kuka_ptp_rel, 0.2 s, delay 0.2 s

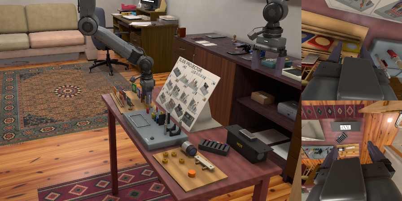R joints 69 73 -89 93 -71 -7 109, 417 -487 386, 0 0 -100, 0 -100 0, 94. L joints -5 12 -28 69 -16 -58 31, 300 170 56, 1 0 -100, -20 -98 0, 59. Torso joints 728. Base. Camera -540 -1175 718, 50 77 -39, 84 -54 1

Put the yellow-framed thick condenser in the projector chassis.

L: GRIP(51.2)
